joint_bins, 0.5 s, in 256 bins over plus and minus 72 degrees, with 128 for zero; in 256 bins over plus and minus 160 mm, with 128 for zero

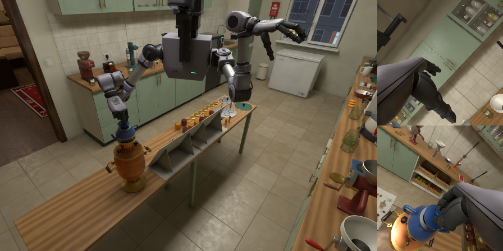R joints 14 35 130 64 -100 -16, 442 -274 511, 0 0 -100, 60 80 0, 11, tips 15 32 124, 21 59 125, 5 57 125, -12 43 56, -28 40 51. L joints 72 17 118 137 110 164, 511 433 955, 27 67 -69, -50 -51 -69, 96, tips 15 12 123, 26 -105 124, 5 -106 125, -16 -106 122, -40 -102 103. Torso joints 696. Base. Camera 1314 210 1117, -82 -12 -55, -16 99 4

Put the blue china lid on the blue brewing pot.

124 129 128 127 134 126 0 128 128 128 128 128 128 128 128 128 128 128 128 128 128 128 128 128 128 128 128 128 255 128 128 128 128 128 128 128 128 128 128 128 128 128 128 128 128 128 128 128
